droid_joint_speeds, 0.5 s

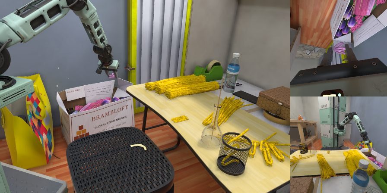R joints 24 56 14 92 -1 2 -20, 869 -257 487, 53 2 -85, -3 100 0, 40. Torso joints 335. Camera -287 -819 956, 86 26 -43, 30 -95 3

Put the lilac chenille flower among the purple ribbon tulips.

[-0.07, 0.42, 0.30, -0.30, -0.33, 0.09, -0.35, 0.67, 0.000]
